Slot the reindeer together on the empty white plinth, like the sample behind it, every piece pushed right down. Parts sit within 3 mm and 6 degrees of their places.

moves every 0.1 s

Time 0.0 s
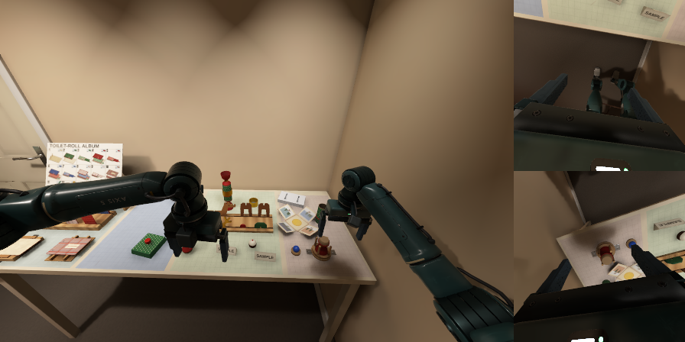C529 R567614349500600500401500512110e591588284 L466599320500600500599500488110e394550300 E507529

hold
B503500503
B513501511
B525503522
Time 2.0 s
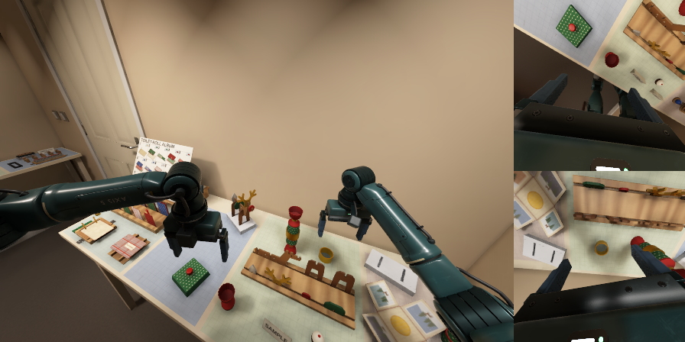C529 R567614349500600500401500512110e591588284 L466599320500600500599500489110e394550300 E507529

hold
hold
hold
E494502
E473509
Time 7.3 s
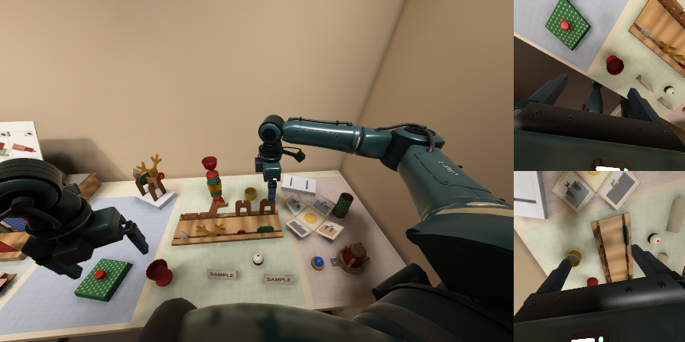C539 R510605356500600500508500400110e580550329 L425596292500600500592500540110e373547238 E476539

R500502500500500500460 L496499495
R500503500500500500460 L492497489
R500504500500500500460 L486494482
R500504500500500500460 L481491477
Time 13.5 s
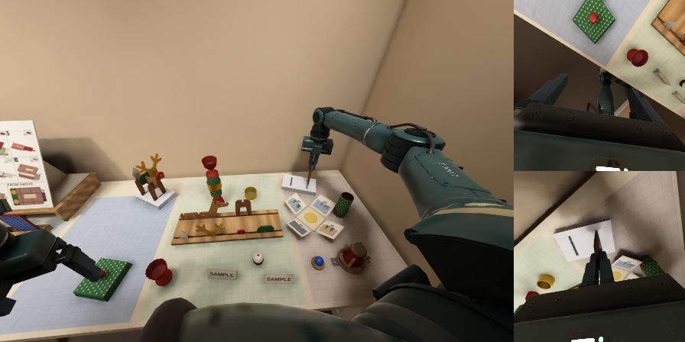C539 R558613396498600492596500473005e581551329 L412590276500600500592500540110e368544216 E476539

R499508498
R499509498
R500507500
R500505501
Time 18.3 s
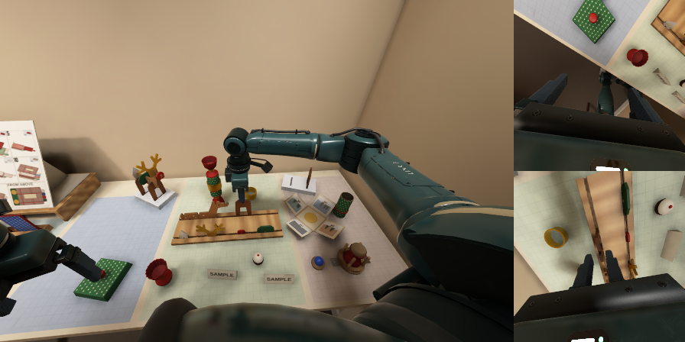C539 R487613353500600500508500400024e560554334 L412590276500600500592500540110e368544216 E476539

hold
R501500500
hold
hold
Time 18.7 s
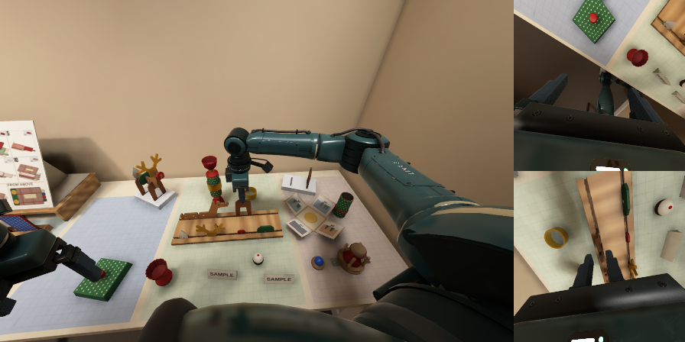C539 R488613353500600500508500400024e560554334 L412590276500600500592500540110e368544216 E476539

hold
R500507499
R500515499500501500500
R500518499
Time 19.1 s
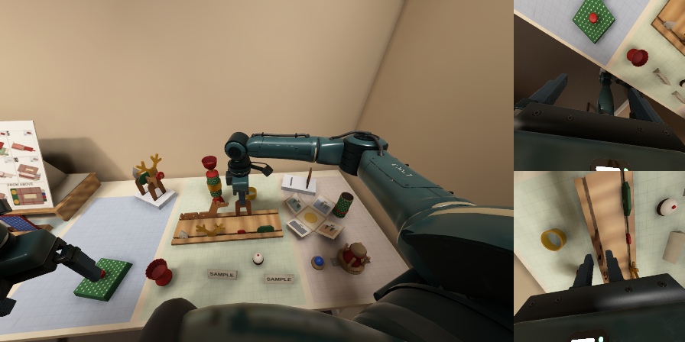C539 R488617353500600500507500400024e560556334 L412590276500600500592500540110e368544216 E476539

R500516500
R500513500
R500508500
R500504500
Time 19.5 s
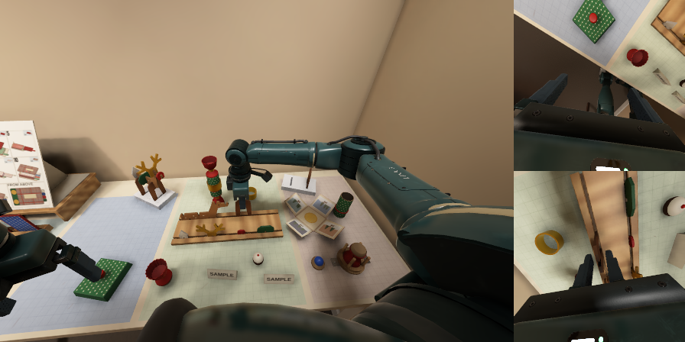C539 R488621353500600500507500400024e559558334 L412590276500600500592500540110e368544216 E476539

hold
hold
R500500501500500500476
hold
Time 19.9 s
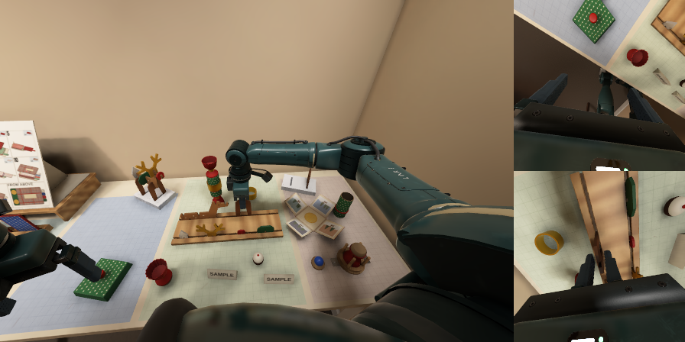C539 R488622353500600500507500400015e559558334 L412590276500600500592500540110e368544216 E476539

hold
hold
hold
hold
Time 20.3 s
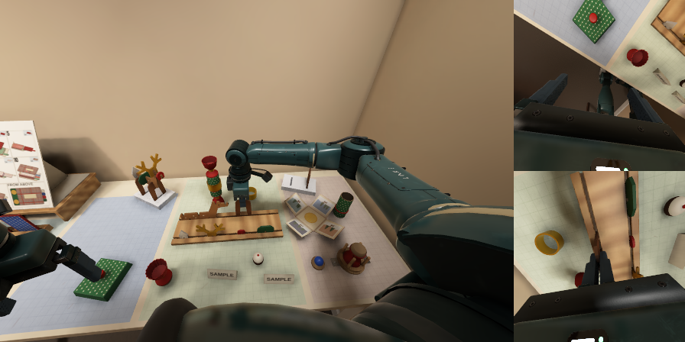C539 R488622353500600500507500400005e559558334 L412590276500600500592500540110e368544216 E476539

hold
hold
R500499500
R500492500
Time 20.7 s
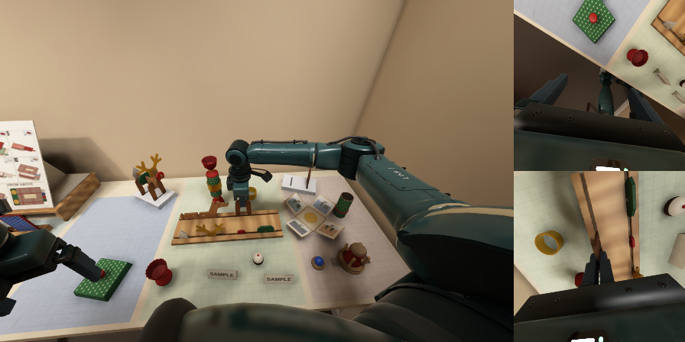C539 R488621353500600500507500400005e559558333 L412590276500600500592500540110e368544216 E476539

R501483501500499500500
R506476505500496501500
R513474511500492501500
R520480519500488501500
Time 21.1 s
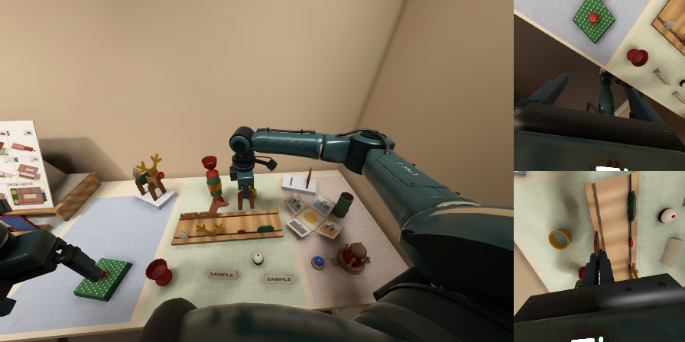C539 R491611356499600500516500401005e563555334 L412590276500600500592500540110e368544216 E476539

R525489523499484501500e518490498
R527496524499483501500
R526498523500483501500
R524499523500483501500
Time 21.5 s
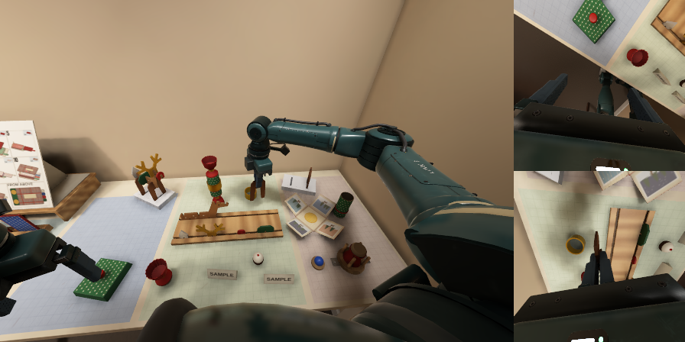C539 R503609366498600499540500408005e570552333 L412590276500600500592500540110e368544216 E476539

R524500522500483501500
R524500521500483501500
R524500521500483501500
R523500521500483501500
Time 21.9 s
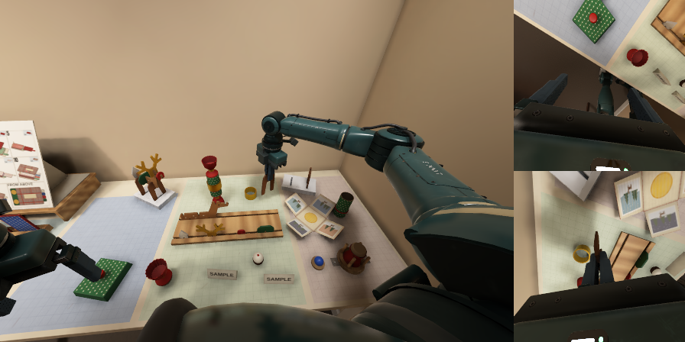C539 R513609376497600497561500421005e574551332 L412590276500600500592500540110e368544216 E476539

R523500521500483501500
R523499520499483501500
R523499520499483500500
R524499521500483500500e499495501
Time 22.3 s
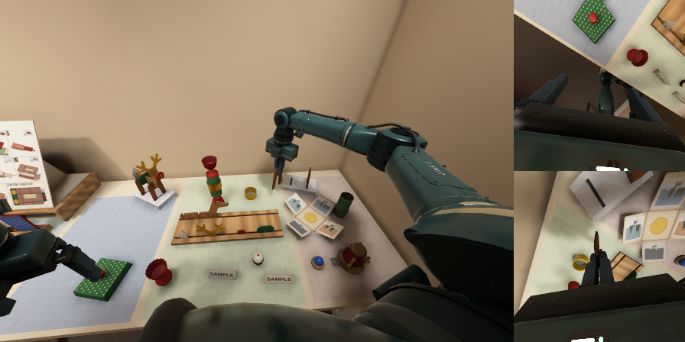C539 R523609384496600495579500439005e575551331 L412590276500600500592500540110e368544216 E476539

R525500522500483500500
R526500523499483501500
R526501523499483501500
R528502525500483500500
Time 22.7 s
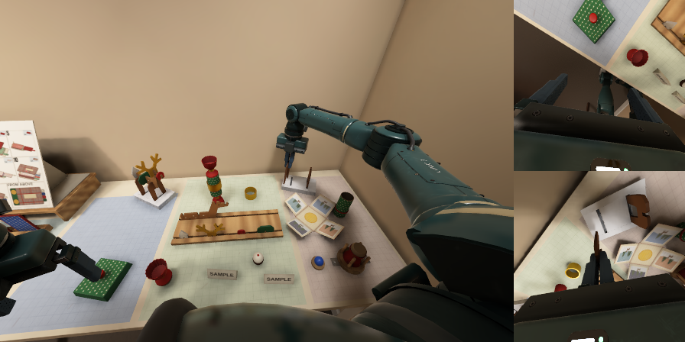C539 R532609393496600493591500458005e572550332 L412590276500600500592500540110e368544216 E476539

R527505524500484500500
R518510516500489500500
R508513507
R502509502500499499500
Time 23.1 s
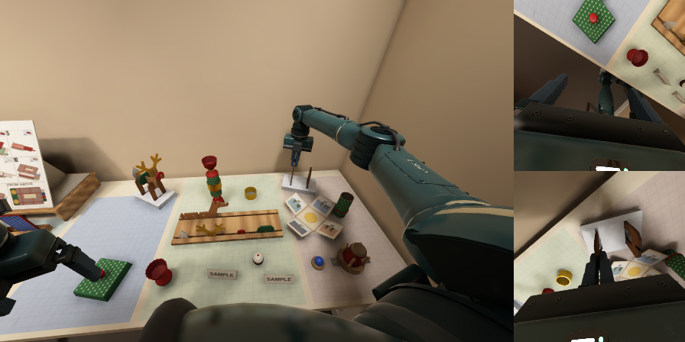C539 R540613400498600492596500472005e566551334 L412590276500600500592500540110e368544216 E476539

R501504501
hold
hold
hold
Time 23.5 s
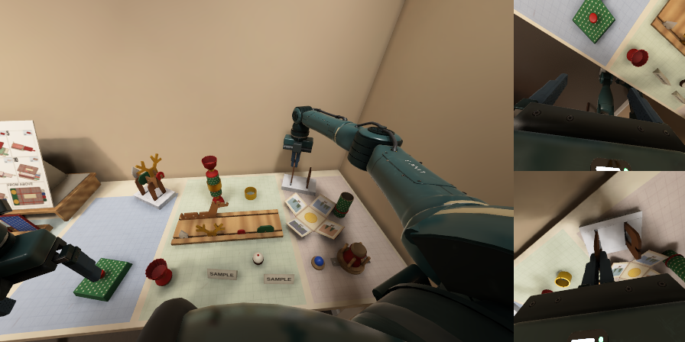C539 R541614400498600492596500473005e565552334 L412590276500600500592500540110e368544216 E476539

hold
hold
R499502499
R499505499500499500500
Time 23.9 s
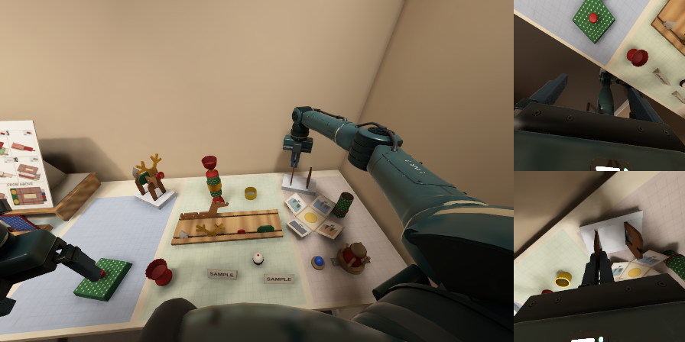C539 R540614400498600492596500473005e565552334 L412590276500600500592500540110e368544216 E476539

R499507500
R500507501
R500505501
R501503501
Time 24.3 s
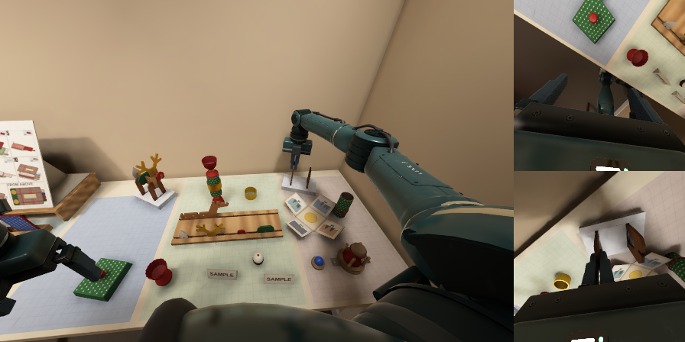C539 R540617400498600492596500473005e564553334 L412590276500600500592500540110e368544216 E476539

R501502500501500500500
R500503500502500500500
R500503499504500499500
R499504497505500498500
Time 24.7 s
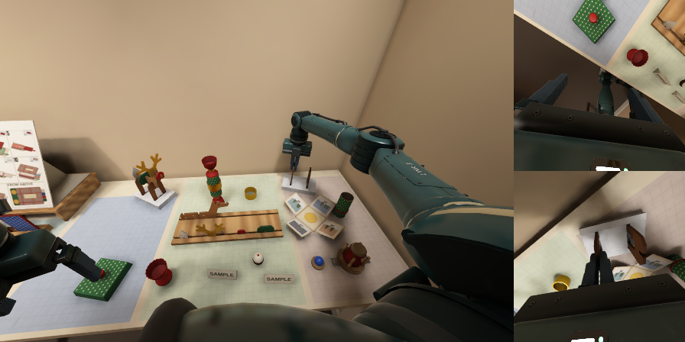C539 R540618400499600496596500473005e567554333 L412590276500600500592500540110e368544217 E476539

R499506497505500499500
R499507497503500500500
R500505498
R500504499
